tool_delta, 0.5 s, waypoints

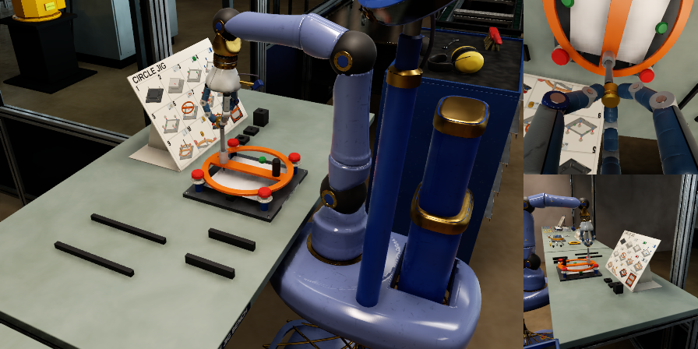R -108 559 1171, -12 99 1, -66 -7 -75, 18, tips 0 -17 146, 15 8 147, -14 8 146. Base. Camera 747, 0 53 85, 100 0 0

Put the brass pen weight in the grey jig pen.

R502496502501501500485t500510495i486491493m512494493 B500500500
